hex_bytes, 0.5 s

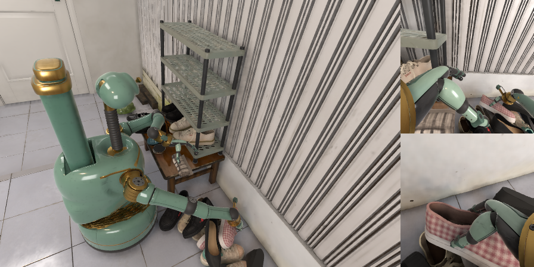R 264 1033 584, -26 81 53, 81 48 -34, 59, tips 13 2 106, 18 73 108, 3 74 105. L 9 708 715, 53 62 -58, -74 0 -67, 81, tips 13 16 100, 17 -95 101, 3 -94 103. Camera 1150, 6 62 79, 100 -9 0

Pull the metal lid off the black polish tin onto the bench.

7F67F0814800800800769800800800800800800800800800800800800800800800000800800800800800800800800800
